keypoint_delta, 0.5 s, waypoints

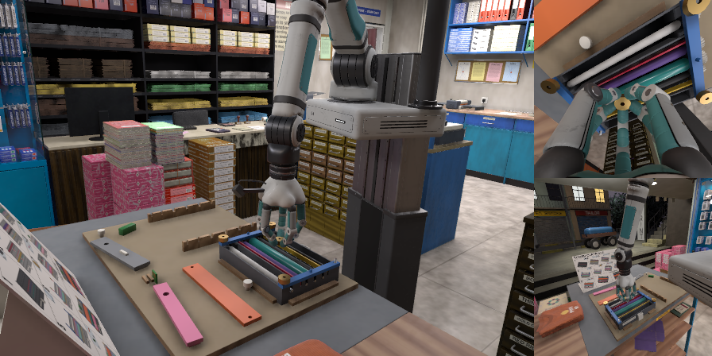R 39 383 836, -1 100 0, 70 0 72, 20, tips 0 -18 146, 17 -6 146, 10 14 147, -11 15 146, -18 -6 146. Base. Camera 485, 1 27 96, 100 -2 0

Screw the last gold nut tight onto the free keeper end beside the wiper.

R615502466519500504486500493t500507497i490504494m494491494r507491494l510503494
